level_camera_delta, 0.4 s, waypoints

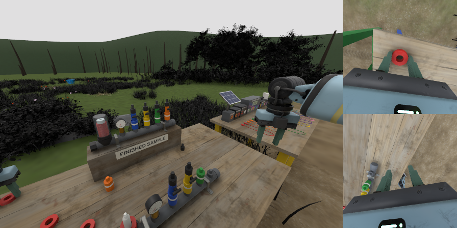R 382 267 384, 1 100 0, 95 -1 -32, 45. L -658 481 302, 1 100 2, 82 -2 57, 41. Base. Camera 496, 0 37 93, 100 0 0

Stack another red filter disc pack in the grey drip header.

R500500500 L503489499499500501490 B499500500
